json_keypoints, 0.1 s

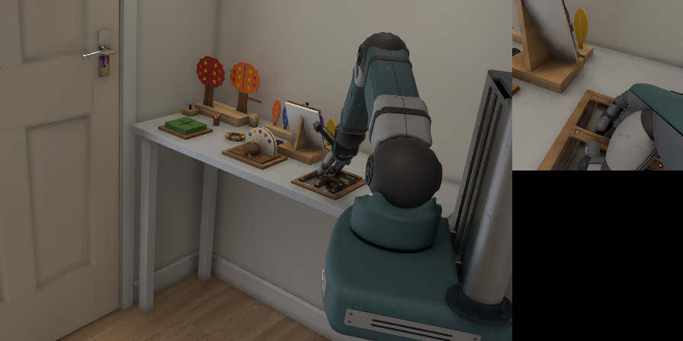R 229 -700 13, 50 -14 -85, -46 -88 -13, 9, tips 18 30 106, 18 64 108, 7 44 74. Base. Camera 129 915 681, 17 -91 -39, -97 -22 9
{"arm": {"points": [168.5, -682.8, 115.0, 235.6, -687.1, 14.5, 221.9, -712.8, 10.8], "thumb": [18.0, 29.6, 106.1], "index": [17.8, 64.3, 108.2], "middle": [6.6, 43.6, 73.8]}, "base": [0.0, 0.0, 0.000]}

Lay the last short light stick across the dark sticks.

{"arm": {"points": [172.5, -679.3, 132.3, 239.7, -684.7, 32.0, 226.8, -709.3, 28.6], "thumb": [18.0, 30.6, 106.1], "index": [17.8, 63.3, 107.2], "middle": [6.6, 43.7, 74.0]}, "base": [-0.1, 0.0, 0.000]}
